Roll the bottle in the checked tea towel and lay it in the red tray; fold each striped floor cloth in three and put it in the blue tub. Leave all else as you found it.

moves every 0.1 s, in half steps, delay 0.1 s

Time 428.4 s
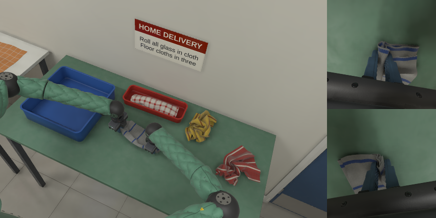C551 R515822435506599509449511415014e568726325 L465822467506599510551489585015e340732458

R501502504504500499500 L501504504503500497500
R501502502504500499497 L501502502503500497500
R501502502
L498502501500500500497
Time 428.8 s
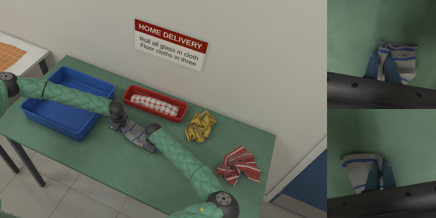C551 R515822436508599512449514415007e568726325 L466822468507599512551486585013e340732458

R500502500500500500497 L497502499500500500504
hold
R499502498
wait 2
R499502498500500500504
hold
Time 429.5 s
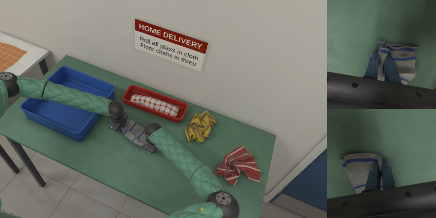C551 R515822437508599512449514415006e568726325 L466822468508599512551485585012e340732458

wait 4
R500494500 L500496500
R501486502 L500488500498500501500e515494500
R501474504499502503500 L501474502496500501500e515492500
R501462504497500503500 L501460502497500503500e515490500
R501454504496500501500 L500454504497500503500e515490500
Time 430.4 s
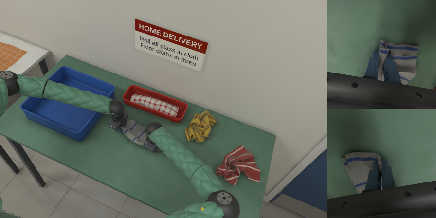C551 R516820437507599511449513415006e568724325 L466820468507599511551487585012e340730459

R500454504496500501500 L501454504496502501500e515490500
R500452506494500502500 L500452504496500501500e513486501
R501448508494500502500e492482518 L500450504494500502500
R501446508494500502500e492482518 L500446506494500502500
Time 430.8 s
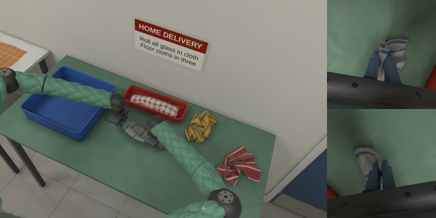C551 R517811439505600508449510415006e569720325 L467811469505599509551490585012e340725459

R501440508494500502500e490480519 L500442506495498504500e517492500
R500440506494498502500e490484519 L500438504495498504500
R498438507494498502500e490484519 L497438503495500504500e516480502
R497430510495498504500e487478522 L498430505494500502500e516474502
